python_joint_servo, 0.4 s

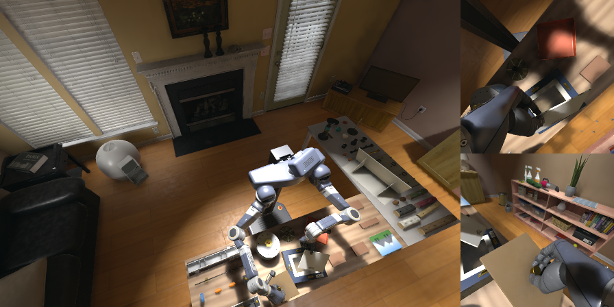R joints 61 69 -64 64 97 -78 -17, 560 -330 184, -17 42 -89, 93 37 0, 10, tips 15 34 124, 21 60 125, 4 59 126, -13 54 121, -28 56 109. L joints 1 87 -76 89 75 -101 -107, 460 -57 229, 73 -14 -67, 65 -13 74, 0, tips 16 -41 124, 16 -55 125, 7 -45 63, -10 -43 56, -22 -41 51. Torso joints 562. Base. Camera 504 -576 1587, -58 19 -79, 35 93 -3
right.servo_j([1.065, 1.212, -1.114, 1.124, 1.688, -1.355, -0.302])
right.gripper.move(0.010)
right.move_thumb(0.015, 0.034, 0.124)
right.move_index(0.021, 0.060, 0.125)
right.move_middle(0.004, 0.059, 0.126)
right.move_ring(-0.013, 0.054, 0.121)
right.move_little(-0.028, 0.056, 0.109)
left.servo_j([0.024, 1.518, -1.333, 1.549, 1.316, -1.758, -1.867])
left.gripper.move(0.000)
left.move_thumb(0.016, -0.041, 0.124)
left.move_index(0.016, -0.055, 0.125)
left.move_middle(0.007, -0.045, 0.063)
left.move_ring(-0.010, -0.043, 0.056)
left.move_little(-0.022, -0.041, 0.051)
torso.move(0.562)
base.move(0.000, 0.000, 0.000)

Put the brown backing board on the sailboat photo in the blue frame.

right.servo_j([1.065, 1.210, -1.115, 1.130, 1.686, -1.353, -0.297])
right.gripper.move(0.000)
right.move_thumb(0.016, 0.044, 0.121)
right.move_index(0.020, 0.054, 0.123)
right.move_middle(0.004, 0.055, 0.123)
left.move_thumb(0.018, -0.048, 0.122)
left.move_index(0.018, -0.044, 0.121)
left.move_little(-0.021, -0.040, 0.052)
